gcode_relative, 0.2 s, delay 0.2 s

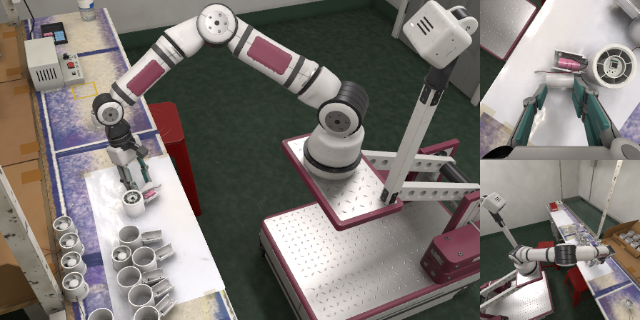R 864 -137 778, -16 26 -95, 83 55 1, 45. Camera 967 771 1778, -29 -64 -71, -92 38 4

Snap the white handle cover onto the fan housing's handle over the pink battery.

G91 G1 X2.9 Y-11.4 Z5.2 A-7.3 B-4.8 C0.8 S42.2
